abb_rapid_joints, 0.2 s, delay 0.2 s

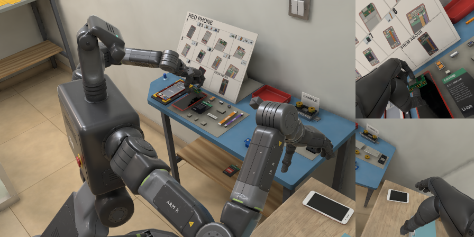R joints 51 77 -9 112 78 -94 23, 430 -425 247, 0 0 -100, 100 0 0, 96, tips 15 -12 123, 21 106 124, 4 106 125, -13 107 122, -28 104 102. L joints 72 67 -74 115 44 -71 69, 505 322 33, 2 0 -100, -97 -26 -2, 13, tips 17 -27 107, 18 -65 108, 6 -45 64, -10 -41 58, -21 -41 52. Torso joints 225. Base. Camera -128 -988 993, 30 74 -60, 88 -45 -12
T_ROB_R: MoveAbsJ [51.3,77.5,-9.2,111.9,78.3,-93.9,23.5], vmax, fine, tool0;
T_ROB_R: g_MoveTo 96.0;
T_ROB_R: Set_thumb [14.9,-12.0,123.1];
T_ROB_R: Set_index [21.1,105.6,124.2];
T_ROB_R: Set_middle [3.9,106.3,125.3];
T_ROB_R: Set_ring [-12.5,106.7,121.6];
T_ROB_R: Set_little [-28.2,104.3,102.2];
T_ROB_L: MoveAbsJ [71.6,67.1,-74.1,115.2,43.5,-71.2,68.8], vmax, fine, tool0;
T_ROB_L: g_MoveTo 13.1;
T_ROB_L: Set_thumb [17.2,-27.0,106.8];
T_ROB_L: Set_index [17.9,-65.5,107.9];
T_ROB_L: Set_middle [6.5,-44.7,63.9];
T_ROB_L: Set_ring [-10.2,-41.2,57.5];
T_ROB_L: Set_little [-21.4,-41.0,52.4];
Set_torso [224.7];
Set_base [0.0,0.0,0.0];

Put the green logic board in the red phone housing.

T_ROB_R: MoveAbsJ [51.2,77.5,-9.2,111.9,78.2,-93.8,23.5], vmax, fine, tool0;
T_ROB_L: MoveAbsJ [68.6,79.0,-73.7,111.9,47.8,-58.1,60.0], vmax, fine, tool0;
T_ROB_L: g_MoveTo 0.0;
T_ROB_L: Set_thumb [16.7,-29.8,104.9];
T_ROB_L: Set_index [18.6,-61.0,106.6];
T_ROB_L: Set_middle [6.5,-44.8,63.9];
T_ROB_L: Set_ring [-10.4,-41.5,57.3];
T_ROB_L: Set_little [-21.0,-41.0,52.3];
Set_base [-0.1,0.0,0.0];
